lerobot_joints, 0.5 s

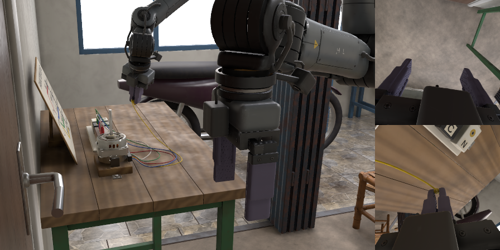R joints -23 58 -14 101 -47 -60 31, 252 -519 113, 4 -42 -91, 74 -60 31, 8. L joints -15 -3 28 123 14 -109 -41, 285 419 240, 0 0 -100, 0 -100 0, 94. Torso joints 696. Base. Camera 491 868 489, -28 -91 -32, -96 29 1
{"right_j1.pos": -23.4, "right_j2.pos": 57.9, "right_j3.pos": -13.6, "right_j4.pos": 100.6, "right_j5.pos": -46.5, "right_j6.pos": -60.1, "right_j7.pos": 31.4, "right_grip.pos": 9, "left_j1.pos": -14.6, "left_j2.pos": -2.8, "left_j3.pos": 28.1, "left_j4.pos": 122.6, "left_j5.pos": 13.8, "left_j6.pos": -108.9, "left_j7.pos": -41.0, "left_grip.pos": 100, "t1.pos": 696.1, "forward.pos": 0.0, "left.pos": 0.0, "turn_left.pos": 0.0}

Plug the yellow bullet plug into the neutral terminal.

{"right_j1.pos": -33.8, "right_j2.pos": 56.7, "right_j3.pos": 4.0, "right_j4.pos": 97.0, "right_j5.pos": -35.6, "right_j6.pos": -31.8, "right_j7.pos": 42.3, "right_grip.pos": 0, "left_j1.pos": -14.6, "left_j2.pos": -2.8, "left_j3.pos": 28.1, "left_j4.pos": 122.6, "left_j5.pos": 13.8, "left_j6.pos": -108.9, "left_j7.pos": -40.9, "left_grip.pos": 100, "t1.pos": 696.1, "forward.pos": 0.0, "left.pos": 0.0, "turn_left.pos": 0.0}
